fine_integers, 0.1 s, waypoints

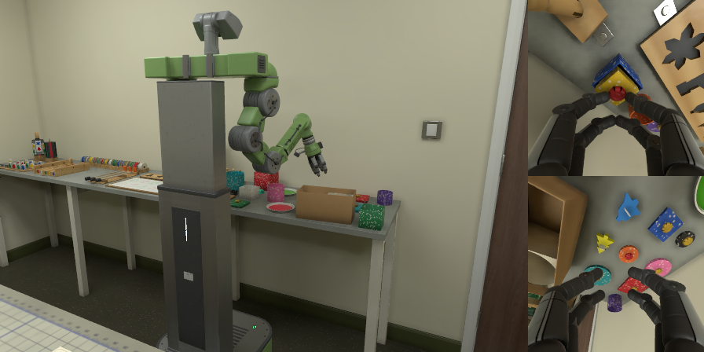R 435 -336 175, 21 -31 -93, 82 58 0, 35, tips 18 -26 146, 18 25 147, -18 25 147, -18 -25 147. L 641 507 71, 21 24 -95, -75 67 1, 20, tips 18 19 146, 18 -16 145, -18 -6 142, -18 6 142. Base. Camera -1218 -864 544, 87 44 -22, 45 -89 0
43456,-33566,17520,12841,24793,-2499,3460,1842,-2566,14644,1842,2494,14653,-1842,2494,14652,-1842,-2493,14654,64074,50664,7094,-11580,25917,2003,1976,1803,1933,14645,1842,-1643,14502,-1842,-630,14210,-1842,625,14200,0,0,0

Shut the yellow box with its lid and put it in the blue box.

43530,-33544,17490,12757,24894,-2411,3522,1842,-2615,14661,1842,2467,14667,-1842,2466,14667,-1842,-2464,14669,64112,50593,5847,-11570,25909,1994,408,1744,727,14206,2242,-38,13901,-1842,-240,14077,-1842,133,13984,-36,-25,-2
